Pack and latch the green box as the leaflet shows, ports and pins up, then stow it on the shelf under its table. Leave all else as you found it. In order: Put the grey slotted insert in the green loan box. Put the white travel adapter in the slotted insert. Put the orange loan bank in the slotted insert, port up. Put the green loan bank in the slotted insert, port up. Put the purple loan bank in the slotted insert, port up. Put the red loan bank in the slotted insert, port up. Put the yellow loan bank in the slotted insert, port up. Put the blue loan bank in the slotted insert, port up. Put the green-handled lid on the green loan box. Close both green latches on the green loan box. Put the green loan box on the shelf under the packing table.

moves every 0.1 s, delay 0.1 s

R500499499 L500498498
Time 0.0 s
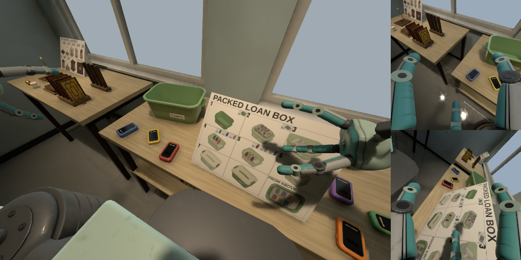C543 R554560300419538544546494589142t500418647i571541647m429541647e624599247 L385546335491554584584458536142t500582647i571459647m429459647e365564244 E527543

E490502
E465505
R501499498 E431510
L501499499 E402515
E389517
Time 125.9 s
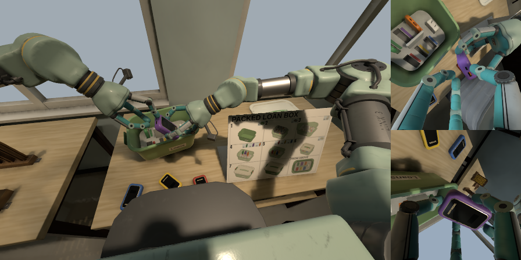C549 R481592325418556486445417487062t500465646i536522646m466521646e597545321 L463578323557582509581443513023t500539646i509495647m491495647e375536274 E491549

Rm526494492
Rt500508498
hold
L500499499
R501499499
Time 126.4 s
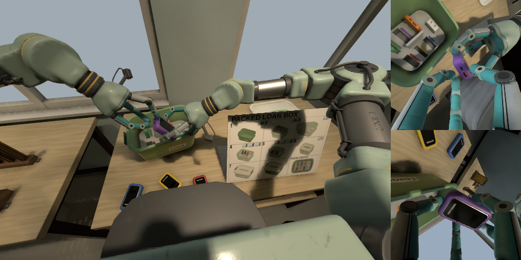C549 R479593325418555486446417489062t500465646i536522646m466521646e596546322 L463578323557582509581443513023t500539646i509495647m491495647e374536274 E491549

R502499499 L501499499
hold
R502499499
hold
hold
Rm526495492
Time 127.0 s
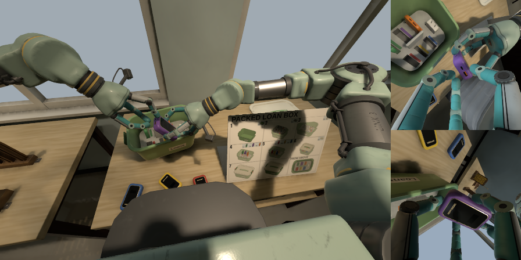C549 R480593325418555486446417489062t500465646i536522646m466521646e596546321 L463578323557582509581443513023t500539646i509495647m491495647e374536274 E491549

hold
L504502499501499500500t500496501i495503500m505503500
Rt500507498 L511510499501498501500
L515517500501498502500t500495500e510500513
L514516500t500494500
L510511500t500496499i494502497m506502497
L507505499t500492497i488506493m511506493
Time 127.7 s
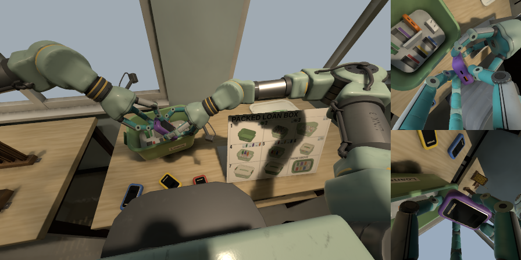C549 R480594325418555486446417489062t500465646i536522646m466521646e596547321 L466582323555583510582444514017t500535647i507497648m493497648e376536277 E491549

Lt500491497i486507492m513507492
L504499499t500490497m514507492
Lt500490497i485508491m514508491
Lt500489497i484509490m515508491
L503499499t500488497i483509489m516509490
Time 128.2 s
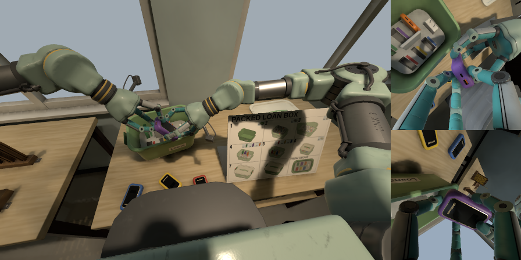C549 R480594325418555486446417489062t500464646i536521646m466520646e596547321 L468584323555583511582444514014t500533646i505497648m494497647e377536278 E491549

Li482510488m518509488
Lt500487496i481510487m519510488
Lt500486496i480511487m519511487
Lt500485495i479512485m520511486
Lt500484495i478512484m521512485
Lt500483494i477513483m522512484
Rt500505499i484494497m515495497 Li476513482m523513483
Rt500501500i497499500m503499500 Lt500482493i476514481m524513482
R500497498t500499500i501501500m499501500 Lt500481493i475514480m525514481
R503496499t500498500i502503500m498502500 Lt500480493i474515479m526514480
R509492500t500498500i502503500m498503500 Lt500479492i473515478m527515479
R521484502501500500500t500493500i505504500m495504500 Li472516477m527515478
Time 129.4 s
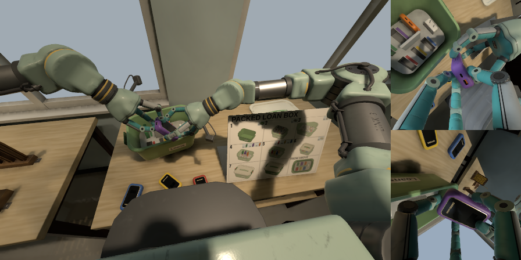C549 R480593325418555486446417489067t500461647i538521646m464520646e597547321 L468584323555583510582444514013t500532646i505497648m495497647e377536278 E491549

R532476505508498499500t500485499i511507500m489507500 L498498507499499503500t500478491i471516475m528516476
R538471508523492497500t500485499i509505500m491505500 L489498526496496511500t500477491i470517475m529516476
R538470511538485495500t500492500i503502500 L481498547493494519500t500476490i470517473m530517474
R534472514548479492500t500499500 L474499562491492525500t500475490i469518472m531517473
R530474515552476490500 L472500568491491528500t500475489i468518471m531518472
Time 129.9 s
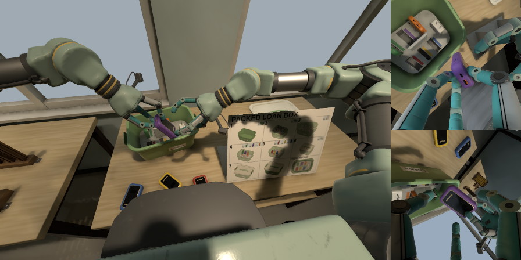C549 R491585329420559491445421471093t500444646i548528646m454527646e606542315 L465584330547588509586452518012t500532646i505498647m495498647e381532282 E491549

R527475515554474487500t500501500 L471499569492490529500t500474489i467518470m532518471
R525475514553472484500e507467485 L471502567493490528500t500473488i467519469m533518470
R525475514552471481500e504465485 L474510560495490526500t500472488i466519468m534519469
R525475514551469479500e502466485 L478523548497492522500t500472487i465520466m534519467
R524476514549468476500 L485538530t500471486i465520465m535520466
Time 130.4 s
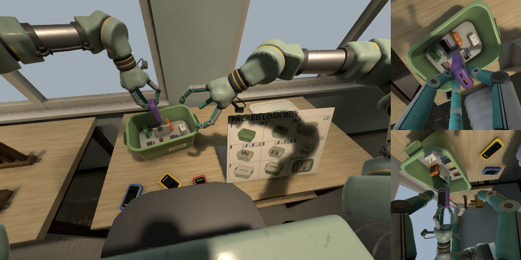C549 R502576335430571511458473413092t500446646i547527647m454527646e610530308 L453586356512599501594488533012t500531646i505498647m495498647e405522297 E491549

R524476514547467474500 L491551515t500470486i464520464m535520465
R523476514545467471500 L495558505500499503500
R520478512539470473500 L498554500
R514484508526479480500 L499537498
R508491503514489489500
